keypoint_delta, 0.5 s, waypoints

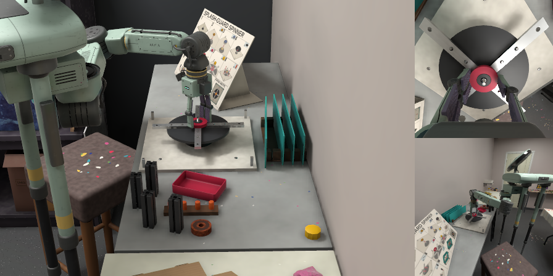R -44 829 1680, 0 100 0, -71 0 -71, 53. Base. Camera 908, -1 47 88, 100 2 0

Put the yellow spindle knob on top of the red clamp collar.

R501500500509500511487499489 B500500500
